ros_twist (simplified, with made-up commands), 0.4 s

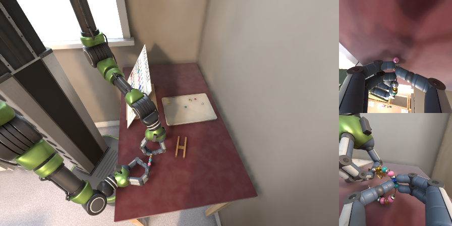R 471 -94 58, 80 60 4, 58 -79 19, 4, tips 0 -11 129, 12 9 130, -12 11 131. L 451 -30 45, -3 -48 -88, 97 21 -15, 0, tips 0 8 129, 12 -9 131, -12 -5 129. Base. Camera 625 -303 732, -20 61 -77, 94 35 2

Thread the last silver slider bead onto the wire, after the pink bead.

right_twist: {linear: {x: 0.000, y: 0.000, z: 0.000}, angular: {x: 0.00, y: 0.00, z: 0.00}}
right_gripper: {position: 0.000}
right_thumb: {thumb_x: 0.000, thumb_y: 0.000, thumb_z: 0.000}
right_index: {index_x: 0.000, index_y: 0.000, index_z: 0.000}
right_middle: {middle_x: 0.000, middle_y: 0.000, middle_z: 0.000}
left_twist: {linear: {x: 0.000, y: 0.000, z: 0.000}, angular: {x: 0.00, y: 0.00, z: 0.00}}
left_gripper: {position: 0.000}
left_thumb: {thumb_x: 0.000, thumb_y: 0.000, thumb_z: 0.000}
left_index: {index_x: 0.000, index_y: 0.000, index_z: 0.000}
left_middle: {middle_x: 0.000, middle_y: 0.000, middle_z: 0.000}
cmd_vel: {linear: {x: 0.000, y: 0.000}, angular: {z: 0.000}}
